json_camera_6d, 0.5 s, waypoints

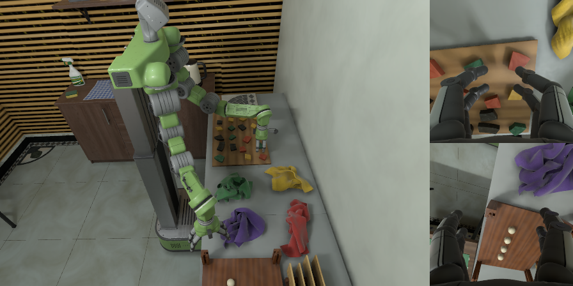R -22 379 997, 7 74 67, 96 -24 17, 126, tips 18 -74 147, 18 74 147, -18 74 147, -18 -74 147. L 272 22 1516, 6 73 68, -12 69 -72, 45, tips 18 31 146, 18 -31 147, -18 -30 146, -18 31 147. Base. Camera 1129, -6 -73 -68
{"right": {"position": [-0.022, 0.379, 0.997], "rotation": [-0.282, -0.634, 0.720, 0.957, -0.237, 0.166], "gripper": 0.126, "thumb": [0.018, -0.074, 0.147], "index": [0.018, 0.074, 0.147], "middle": [-0.018, 0.074, 0.147], "ring": [-0.018, -0.074, 0.147]}, "left": {"position": [0.272, 0.022, 1.516], "rotation": [0.991, 0.044, -0.127, -0.123, 0.685, -0.718], "gripper": 0.045, "thumb": [0.018, 0.031, 0.146], "index": [0.018, -0.031, 0.147], "middle": [-0.018, -0.030, 0.146], "ring": [-0.018, 0.031, 0.147]}, "base": [0.000, 0.000, 0.000]}

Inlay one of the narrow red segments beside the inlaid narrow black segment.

{"right": {"position": [-0.022, 0.379, 0.997], "rotation": [-0.282, -0.634, 0.720, 0.957, -0.238, 0.166], "gripper": 0.126, "thumb": [0.018, -0.074, 0.147], "index": [0.018, 0.074, 0.147], "middle": [-0.018, 0.074, 0.147], "ring": [-0.018, -0.074, 0.147]}, "left": {"position": [0.286, 0.061, 1.503], "rotation": [0.892, 0.259, -0.370, -0.447, 0.625, -0.640], "gripper": 0.046, "thumb": [0.018, 0.030, 0.146], "index": [0.018, -0.031, 0.147], "middle": [-0.018, -0.030, 0.146], "ring": [-0.018, 0.031, 0.147]}, "base": [0.000, 0.000, 0.000]}
